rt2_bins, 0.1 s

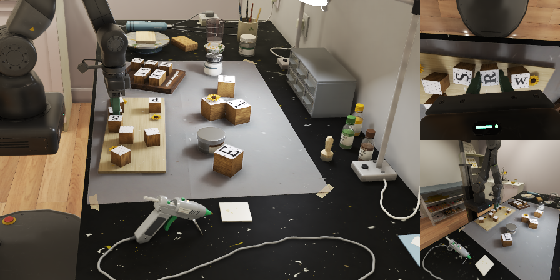R 332 0 40, 0 0 -100, -15 99 0, 37. Base. Camera 371 -1443 764, 15 86 -49, 99 -15 5

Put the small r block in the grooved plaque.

0 128 128 134 128 128 128 192 128 128 128
